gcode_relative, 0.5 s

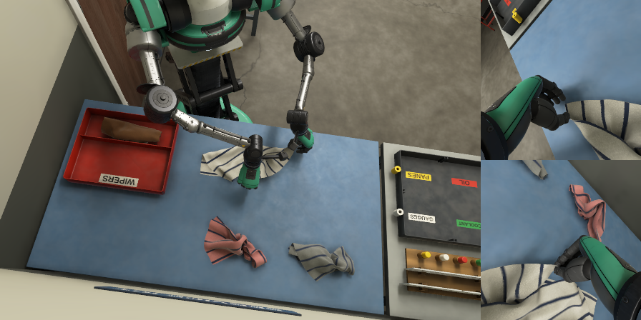R 562 -52 885, -24 15 -96, 81 -51 -29, 0, tips 14 40 125, 19 51 126, 4 49 125, -13 47 122, -28 49 109. L 510 174 866, -18 -24 -96, -59 -75 30, 26, tips 15 -27 124, 21 -67 126, 4 -67 125, -12 -68 121, -28 -69 109. Base. Camera 848 -331 2083, -29 21 -93, 43 90 7

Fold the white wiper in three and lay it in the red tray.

T1 G91 G1 X-0.7 Y0.1 Z-0.5 A0.2 B0.0 C-0.1 S0.0
T2 G91 G1 X-2.0 Y-3.1 Z-19.5 A-0.1 B0.1 C0.1 S26.2
